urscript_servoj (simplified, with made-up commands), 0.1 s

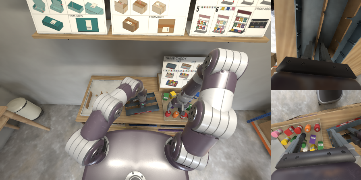R joints 16 26 23 121 0 10 -16, 345 -274 1047, 0 0 -100, 0 100 0, 94. L joints -29 69 26 60 3 24 -51, 455 -37 865, 0 -3 -100, 98 22 0, 26. Torso joints 889. Base. Camera 15 1 1753, 57 2 -82, 4 -100 0
right: servoj([0.2874, 0.4565, 0.4017, 2.1056, -0.0036, 0.1776, -0.2842])
right: rq_move(0)
left: servoj([-0.5085, 1.2008, 0.4600, 1.0457, 0.0610, 0.4147, -0.8947])
left: rq_move(185)
set_torso([0.889])
set_base([0.000, 0.000, 0.0000])

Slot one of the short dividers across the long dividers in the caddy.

left: servoj([-0.5083, 1.1995, 0.4611, 1.0469, 0.0638, 0.4129, -0.8974])
